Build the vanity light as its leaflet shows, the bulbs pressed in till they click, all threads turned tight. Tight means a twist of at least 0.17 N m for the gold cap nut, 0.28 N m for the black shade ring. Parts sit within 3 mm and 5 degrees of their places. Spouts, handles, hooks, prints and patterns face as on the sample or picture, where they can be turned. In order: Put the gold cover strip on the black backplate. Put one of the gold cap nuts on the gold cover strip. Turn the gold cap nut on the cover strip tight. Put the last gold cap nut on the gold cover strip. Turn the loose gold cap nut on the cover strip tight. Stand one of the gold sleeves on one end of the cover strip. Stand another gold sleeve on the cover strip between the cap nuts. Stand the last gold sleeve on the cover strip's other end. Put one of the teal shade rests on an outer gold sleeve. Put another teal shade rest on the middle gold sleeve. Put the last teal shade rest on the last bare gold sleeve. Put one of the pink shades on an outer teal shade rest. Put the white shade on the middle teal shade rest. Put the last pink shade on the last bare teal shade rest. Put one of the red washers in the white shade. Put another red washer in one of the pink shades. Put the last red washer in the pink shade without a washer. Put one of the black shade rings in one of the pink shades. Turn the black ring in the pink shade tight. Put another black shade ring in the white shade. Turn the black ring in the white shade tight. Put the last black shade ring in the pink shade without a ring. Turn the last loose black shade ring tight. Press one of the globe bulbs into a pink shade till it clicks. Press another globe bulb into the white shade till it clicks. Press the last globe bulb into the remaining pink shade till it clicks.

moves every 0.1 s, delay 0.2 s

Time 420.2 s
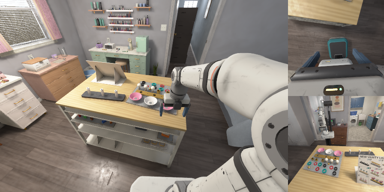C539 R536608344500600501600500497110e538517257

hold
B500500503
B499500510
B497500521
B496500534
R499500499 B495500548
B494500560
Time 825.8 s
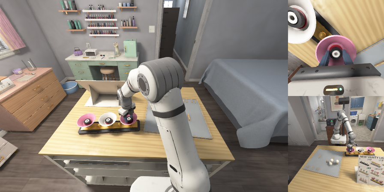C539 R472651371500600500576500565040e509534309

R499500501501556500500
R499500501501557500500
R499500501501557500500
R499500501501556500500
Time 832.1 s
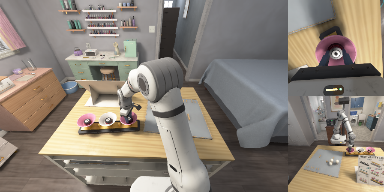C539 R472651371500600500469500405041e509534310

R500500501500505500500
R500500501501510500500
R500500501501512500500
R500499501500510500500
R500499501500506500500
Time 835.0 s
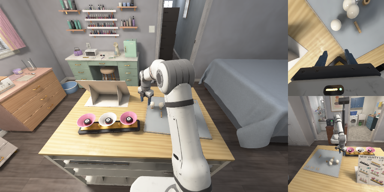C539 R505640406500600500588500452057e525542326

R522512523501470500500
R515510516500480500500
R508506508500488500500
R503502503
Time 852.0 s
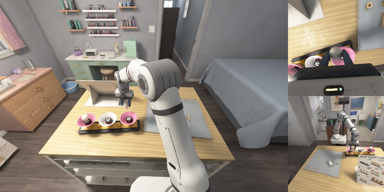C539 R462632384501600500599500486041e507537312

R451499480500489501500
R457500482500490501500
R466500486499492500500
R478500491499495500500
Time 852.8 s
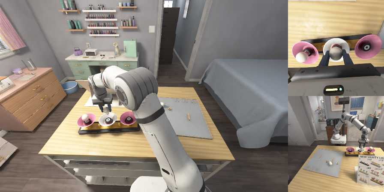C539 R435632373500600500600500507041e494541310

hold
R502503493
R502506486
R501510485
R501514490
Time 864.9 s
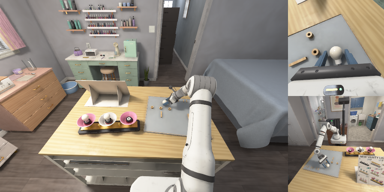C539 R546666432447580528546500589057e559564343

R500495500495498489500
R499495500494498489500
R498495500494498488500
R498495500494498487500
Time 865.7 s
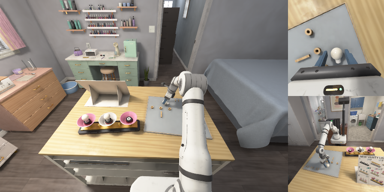C539 R545662432476596511541500591057e550562344

R498495500493497483500
R497495501493497483500
R497496501493497483500
R498497501493497483500
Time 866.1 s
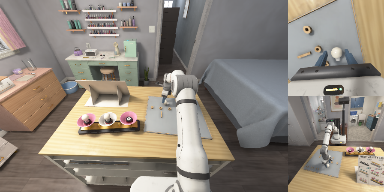C539 R544660432499600501537500593057e543564346

R498496501494498483500
R497496501494498483500
R497497500494497483500
R498498500495497484500
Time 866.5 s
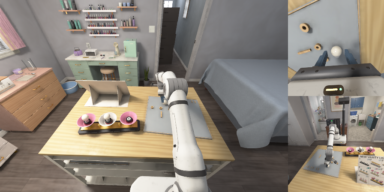C539 R543658433527596491534500594057e533572350

R498499500495498485500
R498499500495498486500
R498500501496498487500
R499500501496498488500
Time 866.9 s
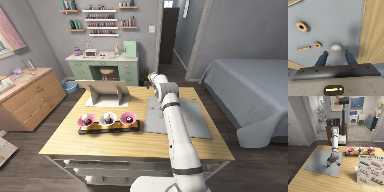C539 R542657433545588485531500595057e528578353

R499501500496498488500
R499502500497498488500
R500502500497498489500
hold
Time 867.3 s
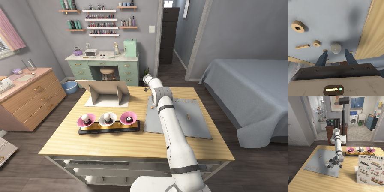C539 R541658433563576482528500596057e521588355

R500500500499500498500
hold
hold
R504506498499502496500
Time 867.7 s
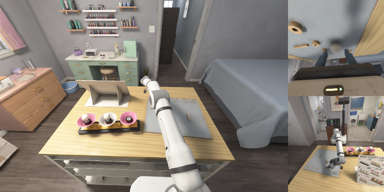C539 R541658433567572481527500596057e520592356

R509512497498504493500
R513517496
R515516495
R512510495
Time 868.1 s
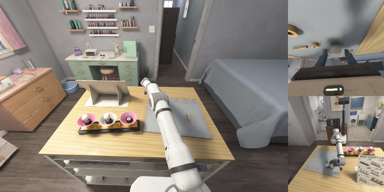C539 R543662432570567478530500595057e520596357

R507507497
hold
hold
hold
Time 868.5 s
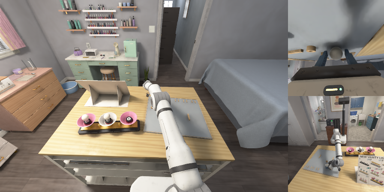C539 R548666431571567477531500595057e522596358

R500500500500500499477
hold
hold
hold
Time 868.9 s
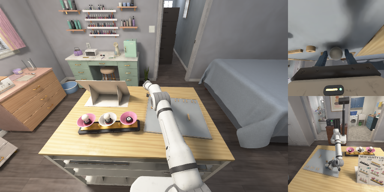C539 R548666431571567478531500595055e522596358

hold
hold
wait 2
R500488500500500500490
R499477499500501501500
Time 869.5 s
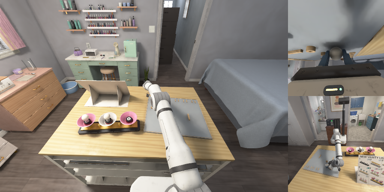C539 R548666431571567478531500595041e522596358

R494471494501504504500
R487473489503507507500
R481473486504510510500
R477474483505513512500
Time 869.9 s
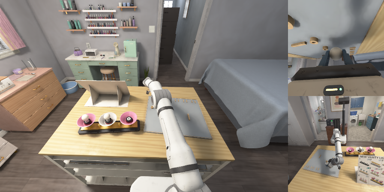C539 R545656428566571475535499594041e522588355

R476474482506514513500
R476475482507513513500
R475476482508513513500
R474478482508514512500
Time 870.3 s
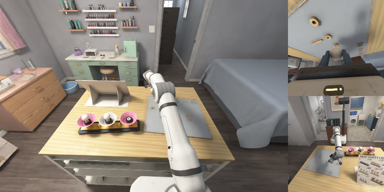C539 R537646422550582472550499587041e523577351

R473480482509514511500
R473483481509513511500
R472486480510513511500
R471489481510513510500
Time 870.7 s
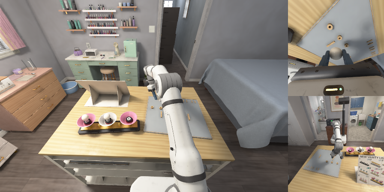C539 R524637413527593476568499574041e525557340

R470492480511513510500
R469495479511513509500
R469497478511513509500
R468499479512513508500
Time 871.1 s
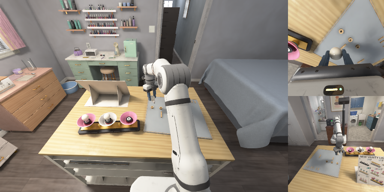C539 R511633405510599488581499559041e524543327

R468500479513513507500
R469499479513513507500
R469499479513513506500
R469499479513513505500
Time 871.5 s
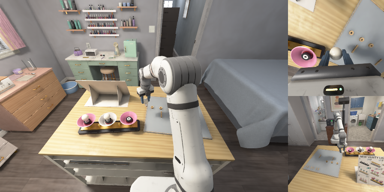C539 R500633397499600503590499544041e523535317

R469499479513512505500
R470499479513512504500
R471499479514513503500
R471498479514513503500
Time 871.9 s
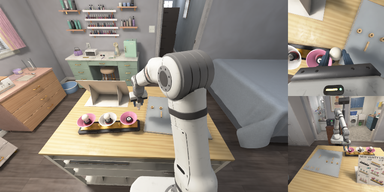C539 R487633388494597523596500526041e521528304

R473498480513512503500
R476498483511510502500
R483499488508508501500
R491499494505505501500
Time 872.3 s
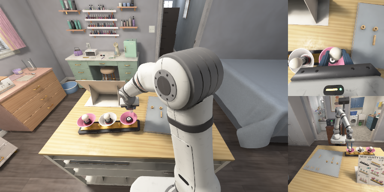C539 R475633380497590543600500509041e518524293

R497500498
hold
hold
R501499500
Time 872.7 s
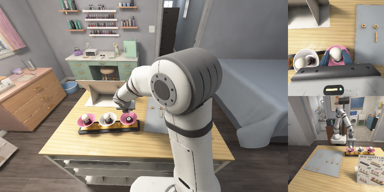C539 R471632377498588548600500503041e516524291

hold
hold
R501503492
R502507486
R502511486500500499500
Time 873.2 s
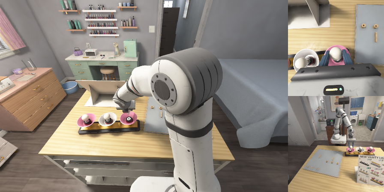C539 R471632377498588548600500503041e516524290

R501515490
R500516495
R500514498
R500510499
